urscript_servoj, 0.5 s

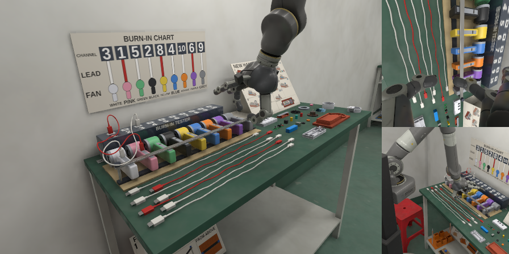R joints 38 40 4 128 -9 -15 14, 495 -268 133, 39 -16 -91, 76 -50 41, 32, tips 0 -29 158, 30 125 157, 0 26 160, -30 123 158. Torso joints 905. Base. Camera 325 423 341, 45 -83 -33, -89 -45 -7
servoj([0.6591, 0.6989, 0.0658, 2.2427, -0.1553, -0.2633, 0.2399])
rq_move(201)
set_thumb([0.000, -0.029, 0.158])
set_index([0.030, 0.125, 0.157])
set_middle([0.000, 0.026, 0.160])
set_ring([-0.030, 0.123, 0.158])
set_torso([0.905])
set_base([0.000, 0.000, 0.0000])

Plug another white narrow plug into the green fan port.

servoj([0.3871, 0.7852, -0.2611, 2.2575, -0.1112, -0.2037, 0.0836])
rq_move(225)
set_thumb([0.000, -0.022, 0.158])
set_index([0.030, 0.125, 0.156])
set_middle([0.000, 0.019, 0.160])
set_ring([-0.030, 0.125, 0.157])
set_base([0.000, 0.000, 0.0001])
